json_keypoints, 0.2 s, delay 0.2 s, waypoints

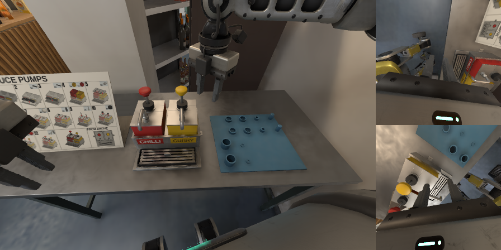R 420 -178 1024, 0 0 -100, -86 -51 0, 44. L 280 200 1031, 0 0 -100, 92 -38 0, 22. Base. Head -17 49. Camera 115 -23 1267, 63 -19 -75, -29 -96 0
{"right": {"points": [420.5, -178.1, 1144.0, 448.0, -162.2, 1023.9, 392.8, -194.7, 1024.1]}, "left": {"points": [280.4, 200.1, 1151.2, 299.6, 191.6, 1031.2, 260.8, 207.8, 1031.2]}, "base": [0.0, 0.0, 0.000], "head": [-0.299, 0.851]}

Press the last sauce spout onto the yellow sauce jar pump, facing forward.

{"right": {"points": [403.8, -235.5, 1156.0, 434.7, -237.4, 1035.7, 370.7, -234.1, 1036.3]}, "left": {"points": [280.0, 200.2, 1152.0, 299.1, 192.2, 1031.9, 260.1, 208.0, 1032.0]}, "base": [0.3, 0.4, 0.000], "head": [-0.310, 0.849]}
